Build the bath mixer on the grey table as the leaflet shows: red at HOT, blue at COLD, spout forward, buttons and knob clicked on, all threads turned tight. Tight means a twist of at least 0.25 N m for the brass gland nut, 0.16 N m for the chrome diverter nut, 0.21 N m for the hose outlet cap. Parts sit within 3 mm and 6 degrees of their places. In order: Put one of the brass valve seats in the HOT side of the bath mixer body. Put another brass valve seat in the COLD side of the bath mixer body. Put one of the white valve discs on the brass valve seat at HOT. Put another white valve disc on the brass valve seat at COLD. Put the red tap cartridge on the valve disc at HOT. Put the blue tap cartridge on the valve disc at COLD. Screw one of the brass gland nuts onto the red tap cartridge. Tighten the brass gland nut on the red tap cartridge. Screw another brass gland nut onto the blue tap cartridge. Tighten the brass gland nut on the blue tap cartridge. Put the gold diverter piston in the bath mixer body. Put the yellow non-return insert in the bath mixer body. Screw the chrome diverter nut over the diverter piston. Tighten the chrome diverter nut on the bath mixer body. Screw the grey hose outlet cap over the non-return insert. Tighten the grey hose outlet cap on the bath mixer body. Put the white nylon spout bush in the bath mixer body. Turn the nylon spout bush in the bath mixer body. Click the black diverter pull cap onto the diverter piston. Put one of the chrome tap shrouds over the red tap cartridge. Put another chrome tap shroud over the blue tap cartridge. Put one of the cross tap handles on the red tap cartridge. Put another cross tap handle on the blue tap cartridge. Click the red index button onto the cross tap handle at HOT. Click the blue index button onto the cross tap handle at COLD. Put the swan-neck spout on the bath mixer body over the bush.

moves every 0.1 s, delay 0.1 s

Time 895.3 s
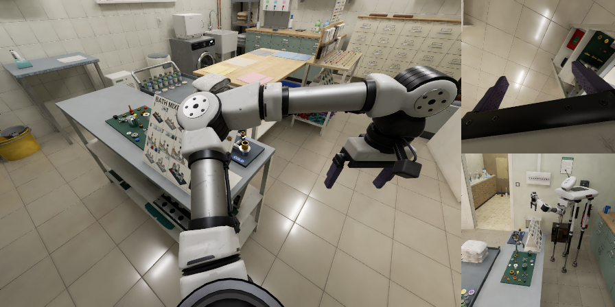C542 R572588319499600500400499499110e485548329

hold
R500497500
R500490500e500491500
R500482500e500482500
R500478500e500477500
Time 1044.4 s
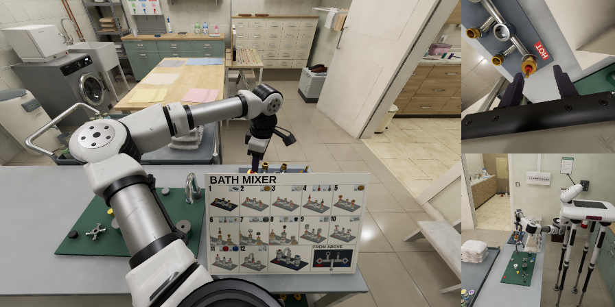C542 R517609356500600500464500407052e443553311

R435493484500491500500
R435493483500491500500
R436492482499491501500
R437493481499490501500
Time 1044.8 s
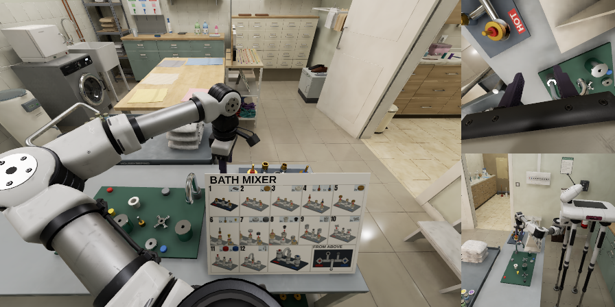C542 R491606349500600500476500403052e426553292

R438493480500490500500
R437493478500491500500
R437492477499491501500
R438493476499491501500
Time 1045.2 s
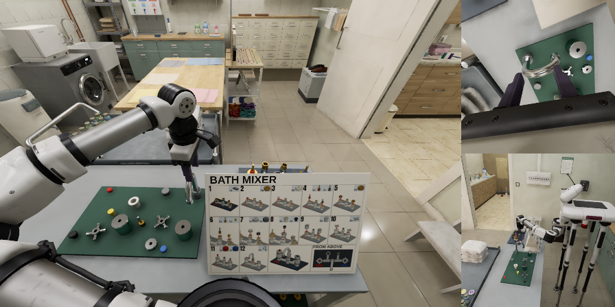C542 R466603340500600500489500401052e416555270

R439494476500491501500
R439500475500492500500
R441509475500493500500
R447524477499495500500
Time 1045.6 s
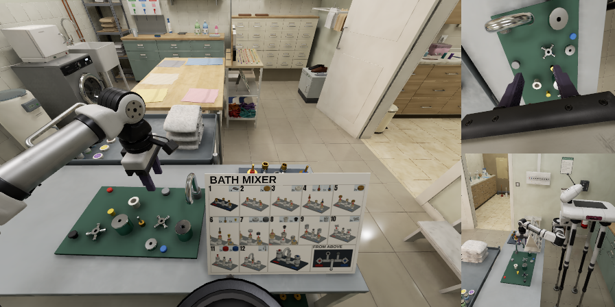C542 R441601330500600500501500400052e411557249

R454538481499496501500
R467551486
R480555491
R491547496
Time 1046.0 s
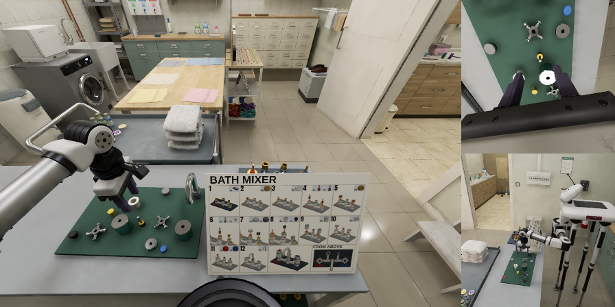C542 R424618323500600499506499400052e410567236

R496534499
R499518500
hold
hold
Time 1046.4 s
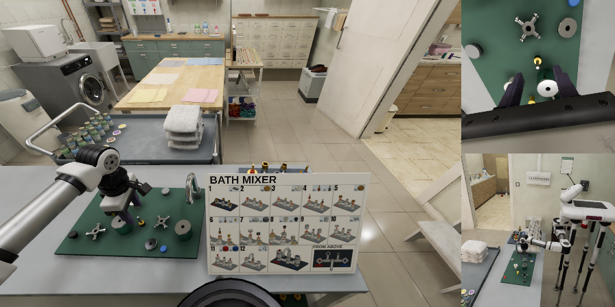C542 R423630322499600499506499400052e409574234

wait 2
R500509500501500500474
R500518500
R500524500
R500523500
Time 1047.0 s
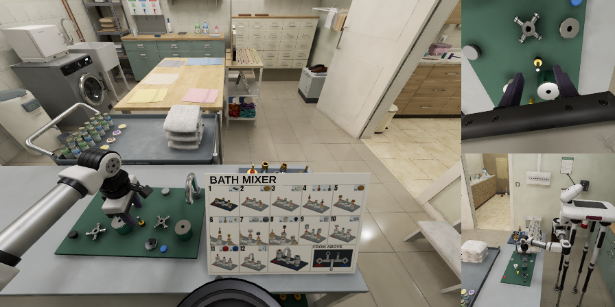C542 R423633322499600500506500400052e409576233

R500519500
R500514500
R500508500
hold
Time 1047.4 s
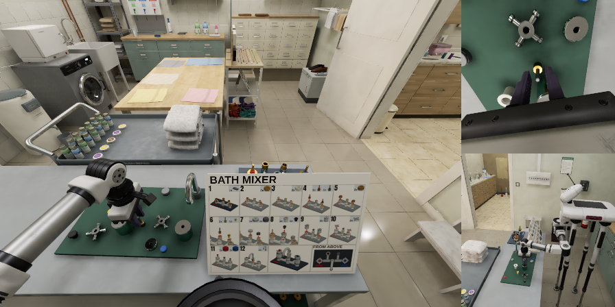C542 R423641322499600500506500400026e409580233

hold
hold
R500500500500500500475
hold
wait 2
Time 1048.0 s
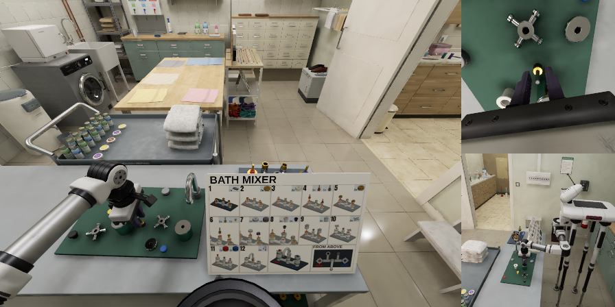C542 R423642322499600500506500400025e409580233

hold
hold
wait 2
R500496500
R500489500
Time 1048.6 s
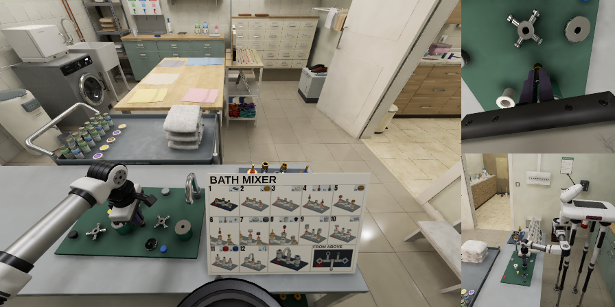C542 R423642322499600500506500400006e409580233

R503477504
R509464510
R520459521499499500500
R531464534
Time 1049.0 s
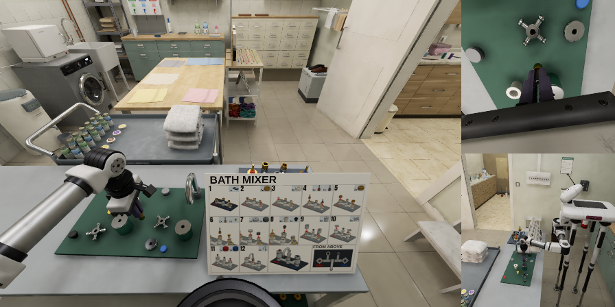C542 R425631325499600500506500400006e409576235

R540474544500497500500
R545484548500496500500
R547490549501495499500
R548494548501494499500
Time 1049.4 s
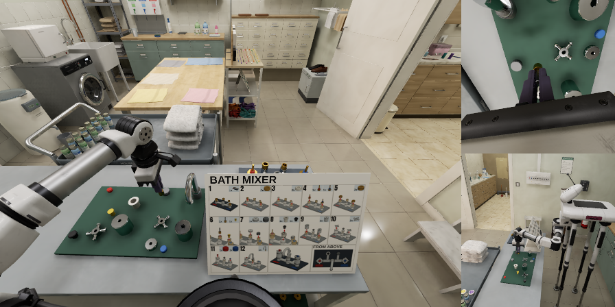C542 R441621342499600499510499401006e410568256

R550496546501494500500
R553497543500494500500
R556496540500494500500
R558496535501494500500
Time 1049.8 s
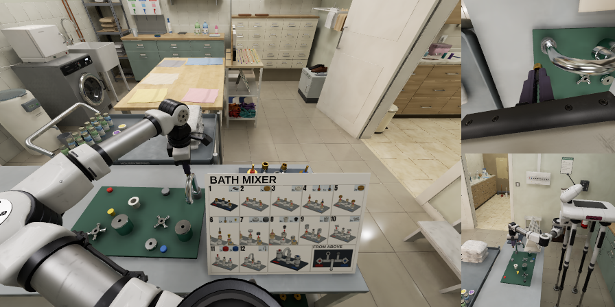C542 R462620361499600499519499402006e417566280

R561496530501494500500
R563497526501494499500e533500546
R565496521500494499500
R566497517500494500500
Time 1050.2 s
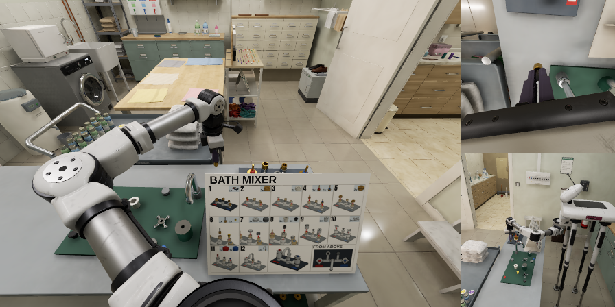C542 R486618373500600499528500404006e429564301

R567497513501495500500
R567498511501495500500
R566501509500496500500
R565505509500497500500
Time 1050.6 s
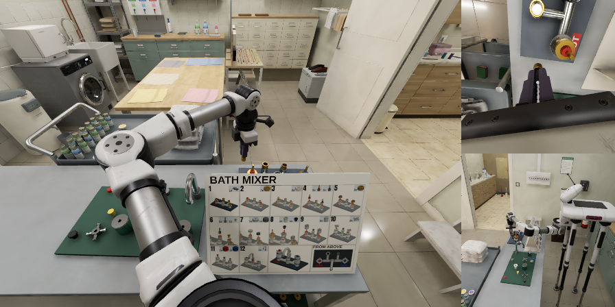C542 R513617379499600500535500406006e446563316

R554511507
R537516505501499499500
R518515503
R507508501
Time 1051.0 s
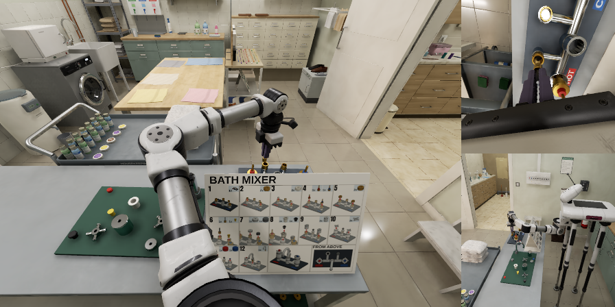C542 R533622381499600500537500407006e461564326

R501502500500500500500
hold
hold
R500503500
R500507500500500501500
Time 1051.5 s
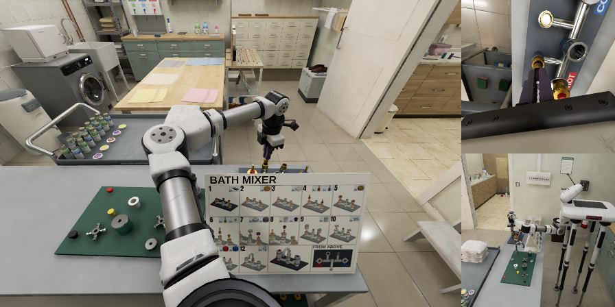C542 R534624382500600500537500407006e463565327

R501511499
R501511500
R500511500
R500510500
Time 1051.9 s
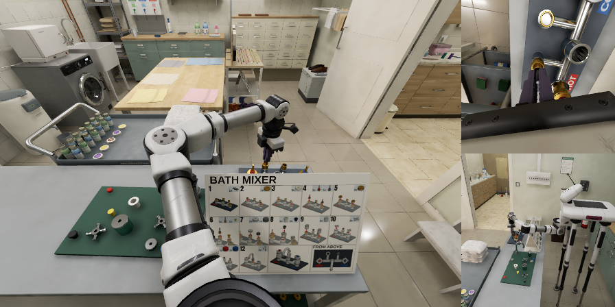C542 R534627381498600500537501407006e463567327

R500509500
R500507500
hold
R500501500
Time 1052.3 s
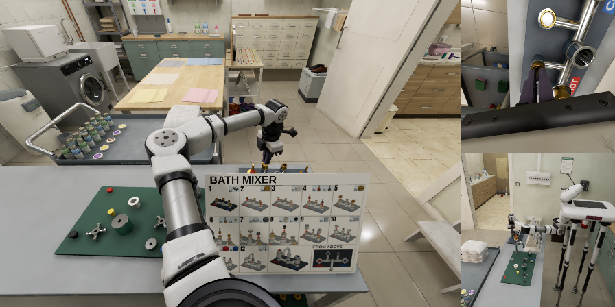C542 R534631382499600500537500407006e463569327

hold
hold
R500500500500500500513
hold
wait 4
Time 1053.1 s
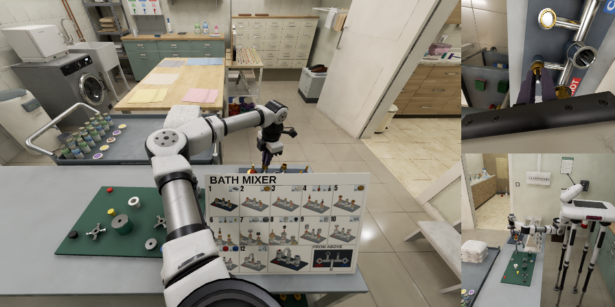C542 R534631382499600500537501407018e463569327

hold
hold
R497493500500500500516
R491487500
R474485499
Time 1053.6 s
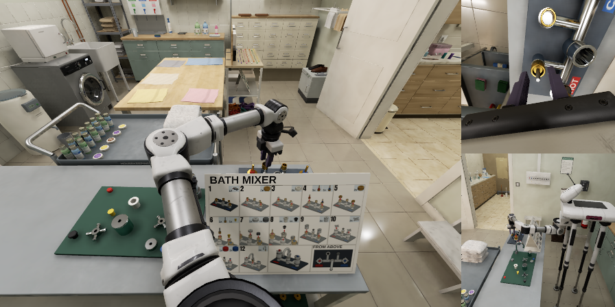C542 R533630382499600500537501407035e462568327

R455488498
R440492498
R435496497
R433499497
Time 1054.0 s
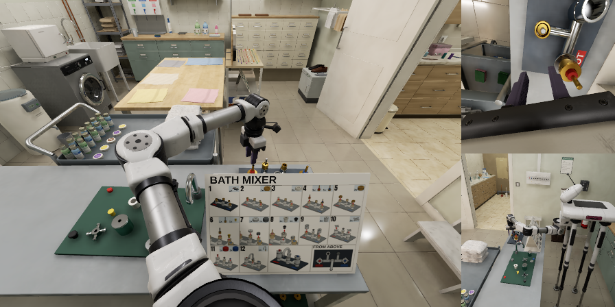C542 R514625381499600500537501407035e451566321

R433501497
R433502495e464506468
R433502492
R434501489
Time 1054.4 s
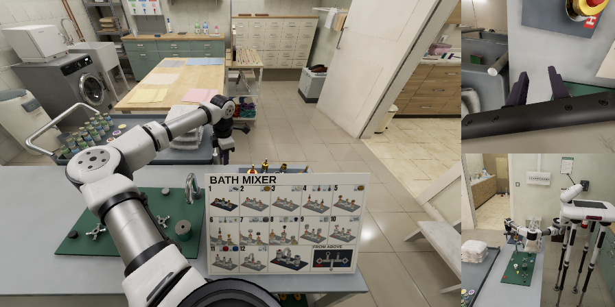C542 R487626379499600500537500407035e435566308

R435500486
R435501483
R435501480
R437501477
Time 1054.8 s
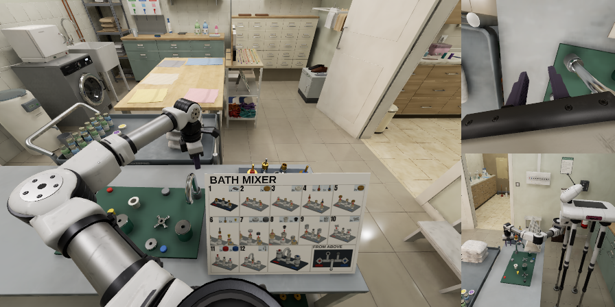C542 R461626372499600500537500407035e423567293

R438501475
R439501472
R440501469
R442501466500500500500
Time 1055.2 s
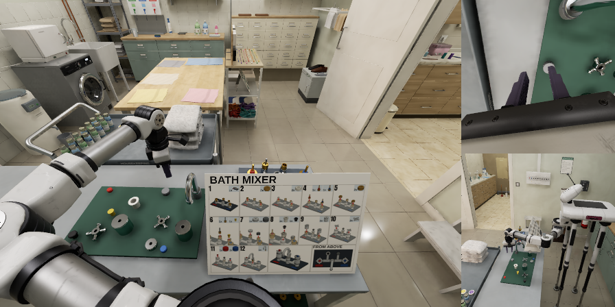C542 R436626361499600500537500407035e415568277

R443501464
R444501463
R445502462
R447504462
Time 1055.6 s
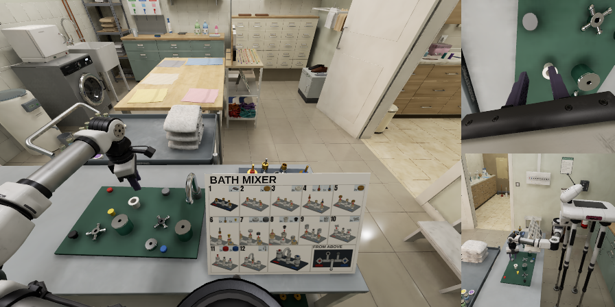C542 R413627347500600500537500407035e410569259

R450505464
R461507472
R473508481
R487506491
